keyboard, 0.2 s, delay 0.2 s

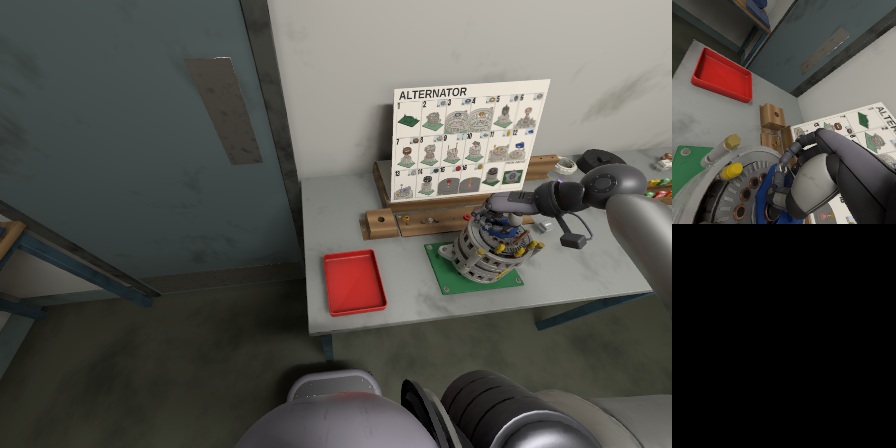R 337 447 311, 0 100 -1, -80 1 60, 4, tips 14 27 90, 16 51 92, 5 36 61, -8 34 54. Base. Head -6 54. Camera 613, 0 81 58, 100 0 0

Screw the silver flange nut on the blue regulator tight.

> x4 thumb 1 13 -6 index 2 -11 -6 middle 0 0 -3 ring 0 0 -3
